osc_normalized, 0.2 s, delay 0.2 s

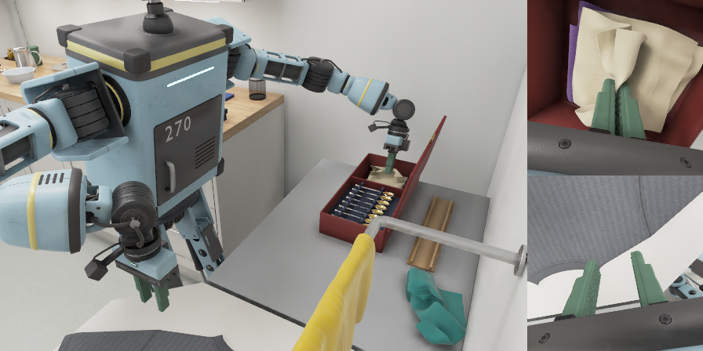R 284 -373 173, 0 0 -100, -100 0 0, 34. L 488 512 66, -1 -35 -94, 0 94 -35, 4. Base. Camera 747 -718 750, -45 73 -50, 86 51 -2

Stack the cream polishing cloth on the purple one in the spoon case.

[0.000, 0.000, 0.000, 0.000, 0.000, 0.000, 0.38, 0.002, 0.020, -0.041, -0.055, -0.008, -0.001, 0.93, 0.000, 0.000, 0.000]
